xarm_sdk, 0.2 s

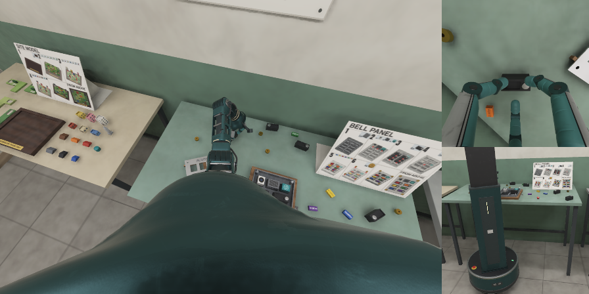R 567 -138 915, 0 0 -100, -13 99 0, 44, tips 0 -24 152, 25 14 153, -33 19 153. Base. Head -7 62. Camera 94 -8 1664, 47 -5 -88, -12 -99 0
arm.set_servo_cartesian([566.8, -137.8, 915.0, -179.9, 0.1, -172.7])
arm.set_gripper_position(252)
arm.move_thumb(0.0, -23.9, 152.4)
arm.move_index(24.5, 14.1, 153.5)
arm.move_middle(-33.3, 19.2, 152.9)
base.move(0.0, 0.0, 0.0)
head.move(-6.7, 62.0)

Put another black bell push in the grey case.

arm.set_gripper_position(249)
arm.move_thumb(0.0, -23.7, 152.4)
arm.move_index(20.4, 12.3, 152.9)
arm.move_middle(-36.5, 21.1, 152.9)
